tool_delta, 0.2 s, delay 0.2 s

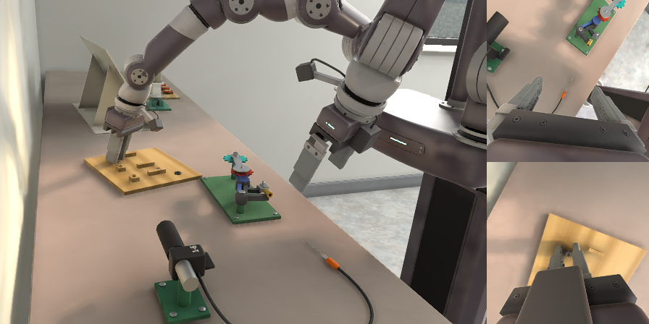R -285 393 1057, -28 96 9, 34 1 94, 20. L 139 248 670, -22 90 37, 69 -13 72, 94. Base. Camera 419, 3 34 94, 100 -7 0

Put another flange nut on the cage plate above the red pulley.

R501500491500500500480 L500500500 B500500500
